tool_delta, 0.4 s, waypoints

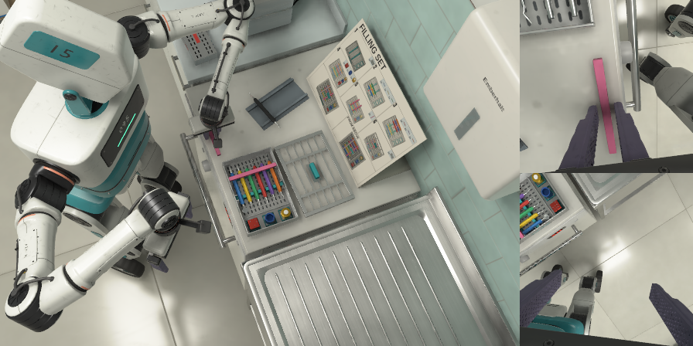R -159 1231 295, 0 100 0, -36 0 -93, 128. L -106 1558 724, -7 98 17, -93 0 -36, 24. Base. Camera 1576, 3 93 35, 100 -3 0

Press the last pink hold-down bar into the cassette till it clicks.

R500500500 L500500502500500500476 B500500500
